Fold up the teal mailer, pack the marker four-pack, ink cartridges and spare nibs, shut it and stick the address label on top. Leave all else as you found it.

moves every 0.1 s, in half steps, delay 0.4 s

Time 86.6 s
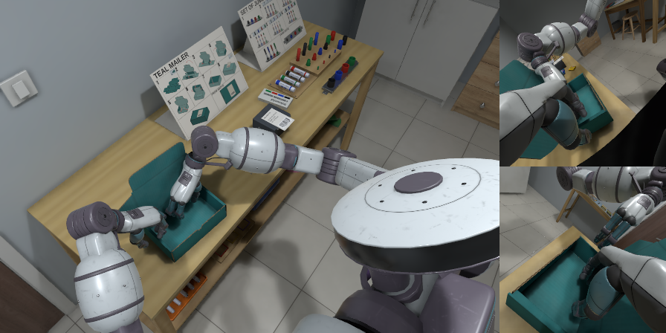C552 R455763417490599505445499416048t522523653i530593655m506590654e579739443 L435751378497600502432499427033t521467653i530417654m505410658e453747270

R578486579491554504500t500489500i500510500m500511500 L504466409516500517500e527500395
R582498600489562503500t500488500i500511500m500511500 L502474431512500515500e525500421
R580500603490564505500t500488500i500511500m500511500 L501484452508500510500
R579500600491562506500t500489500i500511500m500511500 L500494474
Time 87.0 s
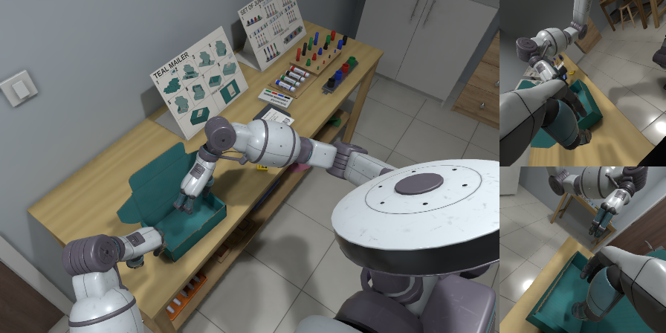C552 R467751417489599505433496426065t521516653i530601655m506601655e593737448 L436741356482597517432500427030t521467653i530417654m505417654e457747245

R578498599492562505500t500491500i500509500m500509500
R578498599492562505500
R577500601492564505500
R574498602492564505500
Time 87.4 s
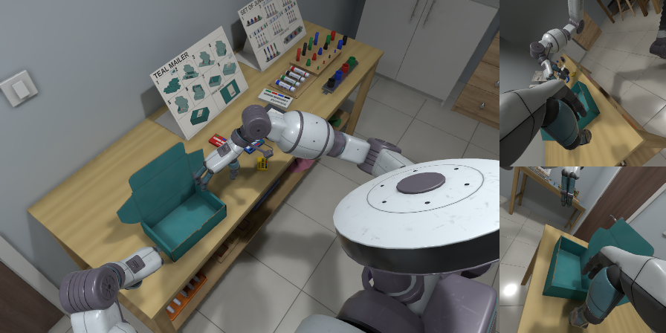C552 R482750436488599503409490459090t521503653i530613655m505613655e614736449 L437737346475594523432500427030t521467653i530417654m505417654e461747233

R568498603492562505500
R563498604492562505500e554498477
R561500608492564505500e536508475
R556500612493562503500e520514479
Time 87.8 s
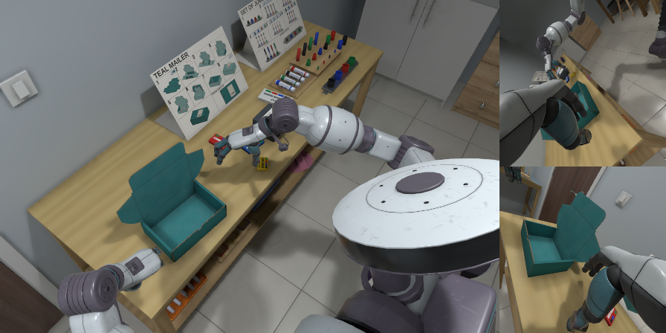C552 R498749457486599502401486504104t521496653i530621655m505620655e638731447 L436737346475594523432500427030t521467653i530417654m505417654e461747232

R554500615493560503500
R547500618493560503500
R542500622493560503500
R537498623493560503500
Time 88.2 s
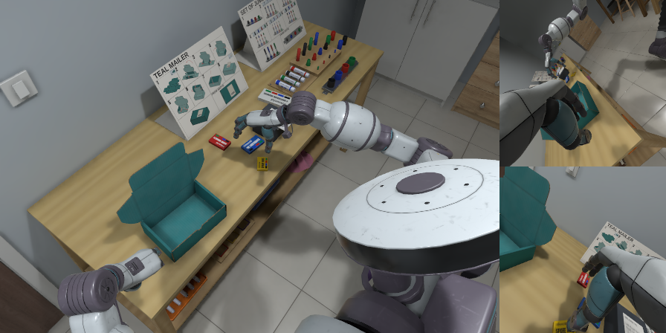C552 R512748483483598502417484553104t521496653i530621655m505620655e651730442 L436737346475594523432500427030t521467653i530417654m505417654e461747232

R533498626493560503500
R531500625493560503500
R530500627493560503500
R529500625494560501500
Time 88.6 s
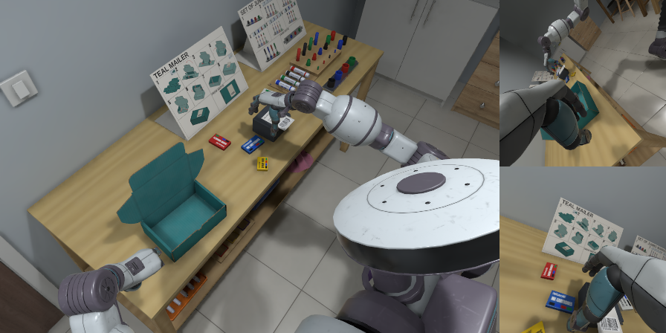C552 R521748508481598504447487584104t521496653i530621655m505620655e647733442 L436737346475594523432500427030t521467653i530417654m505417654e461747232

R529498625494560501500e417494531
R529500625493560503500e414486534
R529500625495560504500e405478536
R527506617493560503500e397472533
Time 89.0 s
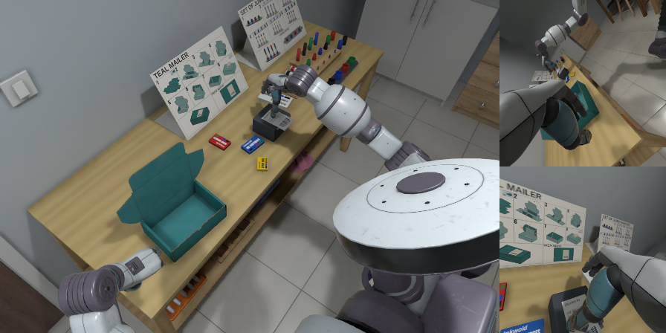C552 R527747531480598505482491598104t521496653i530621655m505620655e637735444 L436737346475594523432500427030t521467653i530417654m505417654e461747232

R522518605494558501500e400468530
R512552576497540501500
R506584544
R503594518
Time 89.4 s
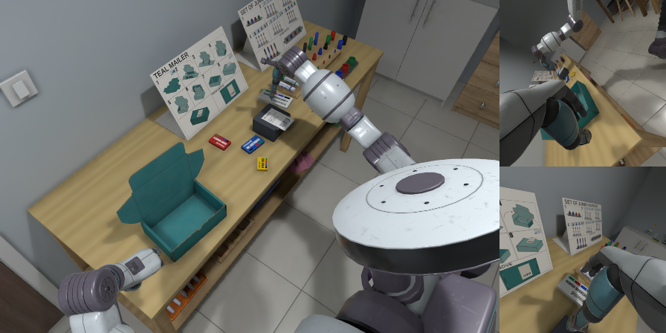C552 R532747557480598508525498597104t521496653i530621655m505621655e619733451 L436737346475594523432500427030t521467653i530417654m505417654e461747232

R500584504
R496568500501500498500
R495554497
R497530498
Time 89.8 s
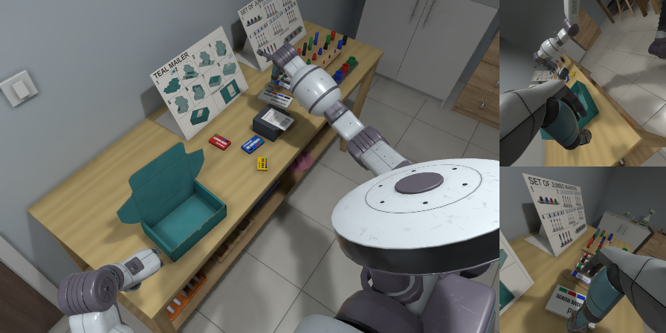C552 R535761572481598509546501589104t521496653i530621655m505621655e604730453 L436737346475594523432500427030t521467653i530417654m505417654e461747232

hold
R500500500
hold
hold
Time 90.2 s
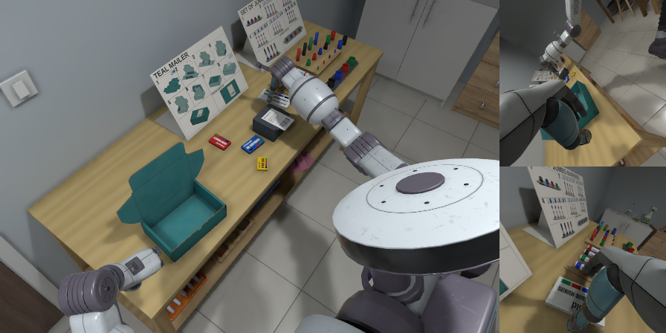C552 R535772571482598509546500589104t521496653i530621655m505621655e603734451 L436737346475594523432500427030t521467653i530417654m505417654e461747232

hold
R500498500 L501500498
R501498498
hold
hold
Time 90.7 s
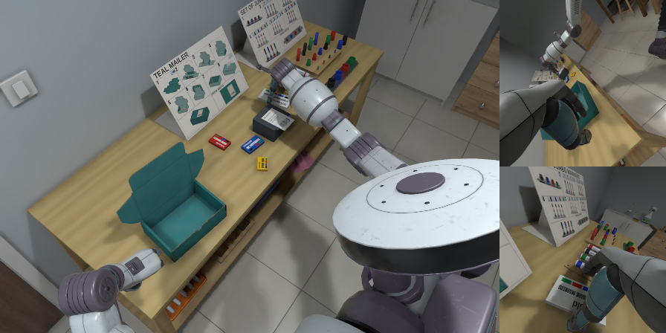C552 R535772572482598509546500589104t521496653i530621655m505621655e603734451 L436737346475594523432500427030t521467653i530417654m505417654e461747232

hold
Rt500501500m500499500
R498504499t501500500i500501500m501500500
R498508496500498500500t500504501i500499500m500499500
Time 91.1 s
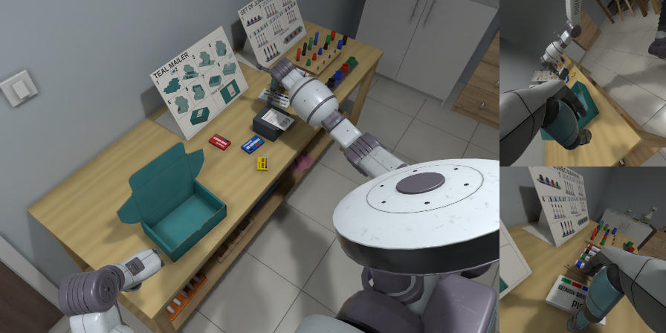C552 R535772571482598509546500589104t521496653i530621655m505620655e604734451 L437737346475594523432500427030t521467653i530417654m505417654e461747232

R498512496t500501500i500500499m500498500
R498512496t500503500i500497500m500496500
R497512498500498500500i500496500m500495500
R498512499t500503500i500495500m500496500
R500510500t500503500i500496500m500495500
R500510500t500503500i500496500
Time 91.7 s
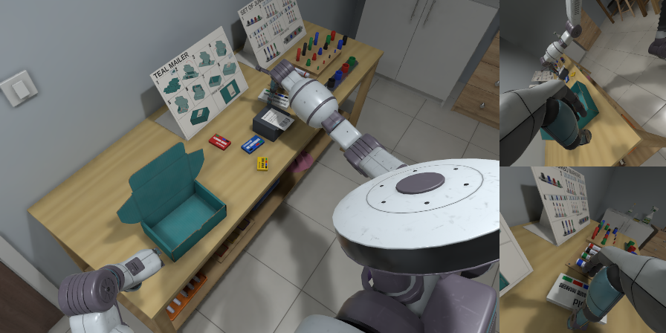C552 R535774571482598509546500589100t522499654i530620655m506618655e604735450 L437737346475594523432500427030t521467653i530417654m505417654e461747232

R500512500t500503500i500495500m500496500
R500512500t500503500m500496500
R500512500i500496500
R500508500t500502500i500498500
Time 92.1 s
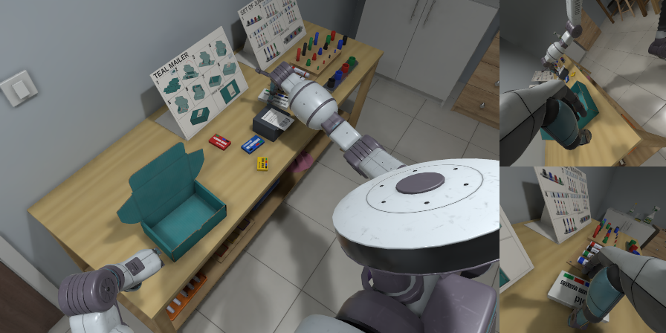C552 R534776570482598509545500589092t522502654i530615655m506613655e604735450 L437737346475594523432500427030t521467653i530417654m505417654e461747232

Rt499500500i500499500
Rt500504500i500497500m500498500
Rt500500499i500498500
Rt500502500i500495500m500495500
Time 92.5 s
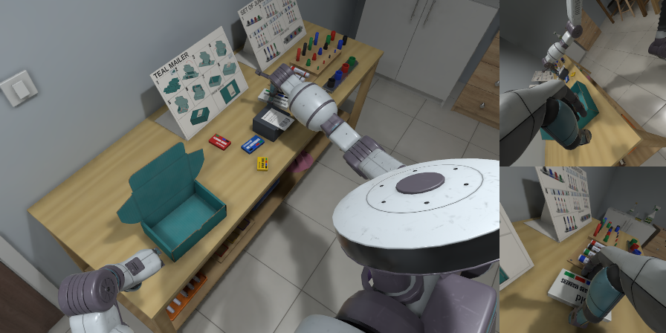C552 R534779570482598509545500589083t522505654i530609655m506609655e603736449 L437737346475594523432500427030t521467653i530417654m505417654e461747232

Rt500504500i500495500m500495500
Rm500495500
Rt500504500i500495500m500495500
Rt500504500i500495500m500495500
Rt500499500i500495500m500499500
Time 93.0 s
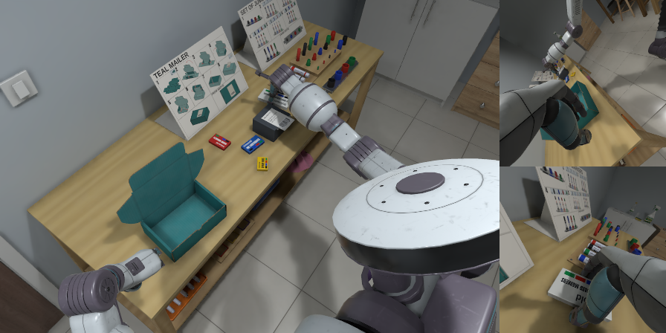C552 R534779570482598509545500589078t522507653i530605655m506605655e603736449 L437737346475594523432500427030t521467653i530417654m505417654e461747232

Rt500503500i500498500m500499500
Rt500510499i500496499m500498499
Rt500516499i500493499m500496499
hold
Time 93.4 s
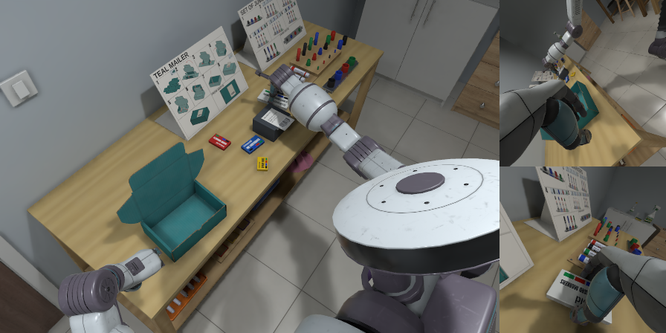C552 R534779570481598509545500589070t522510654i530599655m506600655e603736449 L437737346475594523432500427030t521467653i530417654m505417654e461747232

Rt501515499i500490499m500493499
Ri500489499m500492499
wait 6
R501474498
R501448498e512484512
R500420500
R499408497
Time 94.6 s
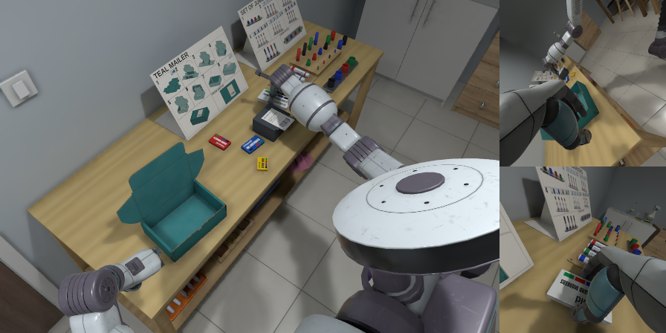C552 R534779570482598509545500589066t522513653i530599654m506599654e603736449 L437737346475594523432500427030t521467653i530417654m505417654e461747232

R495404481500498500500
R492414460500494500500
R484440427500486500500 L501500498
R477466397498478499500e555524480
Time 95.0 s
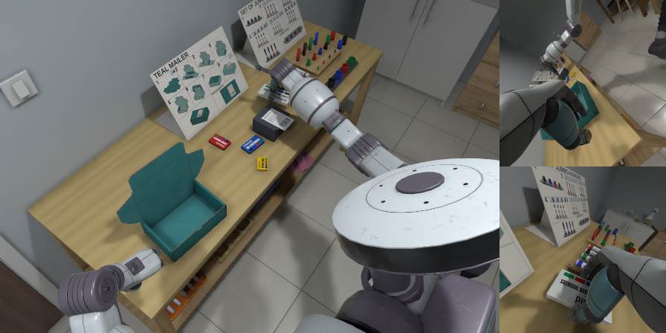C552 R535770570482598509545500589066t522513653i530599654m506599655e605733451 L437737346475594523432500427030t521467653i530417654m505417654e461747232

R472488377498474499500e560532471
R471496375497474501500e555532468
R470502373497476501500e548532468
R471500375497476501500
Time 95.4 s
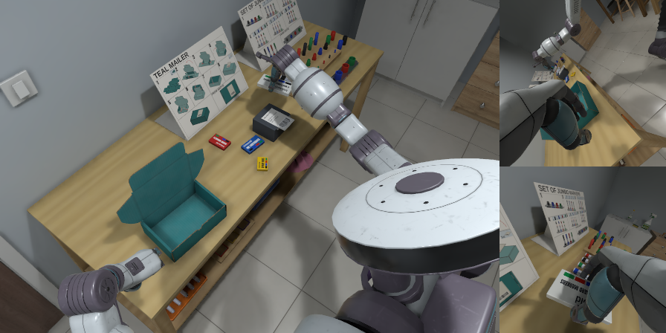C552 R533752562481598510541499591066t522513653i530599654m506599655e609732452 L436737346475594523432500427030t521467653i530417654m505417654e461747232

R471500372496474500500
R471498372496474500500
R471500372497476498500
R470500373498476499500e524518477
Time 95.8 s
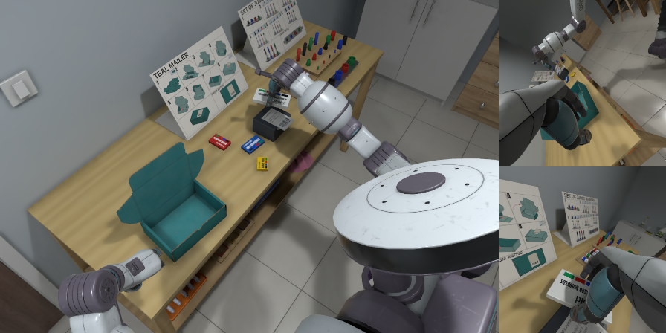C552 R528750537480598506524499597066t522512653i530599654m506599655e621739445 L437737345475594523432500427030t521467653i530417654m505417654e462747232

R464500375497474501500e517516480
R460498377497474501500e507516481
R458498378496474500500e494518482
R452500379497474498500e485520486
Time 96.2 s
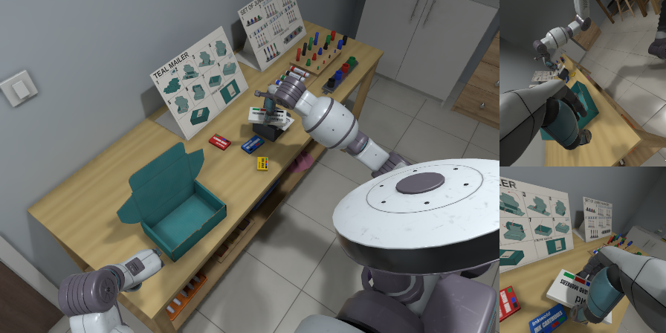C552 R522749510479598503507499600066t522512653i530599654m506599655e628745439 L437737345475594523432500427030t521467653i530417654m505417654e461747232

R447500380498474499500e474520489
R440500383497472501500e464520490
R438498387497472501500e456520492
R434498389497472501500e445520490
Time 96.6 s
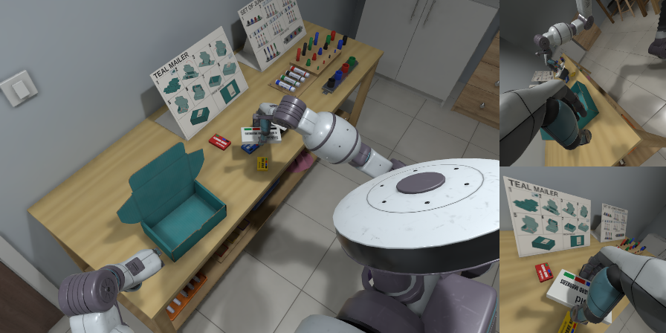C552 R515748484479598499489499599066t522512653i530599654m506599655e630748435 L437737346475594523432500427030t521467653i530417654m505417654e462747232

R429496393497474501500e437520492
R424496395497474501500e429518489
R424498395498472499500e425518489
R423496396500472500500e422516485
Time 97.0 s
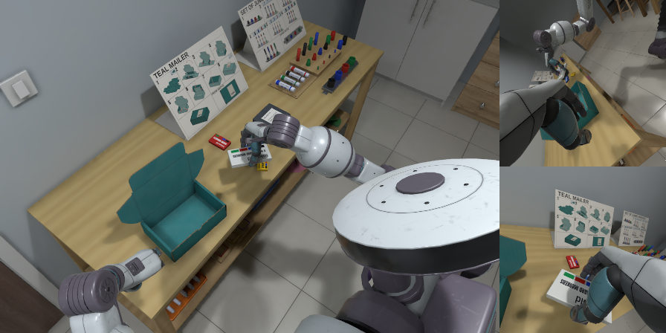C552 R503748457481598494468499595066t522512653i530599654m506599655e621753432 L437737345475594523432500427030t521467653i530417654m505417654e461747232

R424498397499474502500e421516484
R424496397497474501500e418512480
R424496397497474501500e418510478
R421496403499474502500e419506476 L498498499502500501500
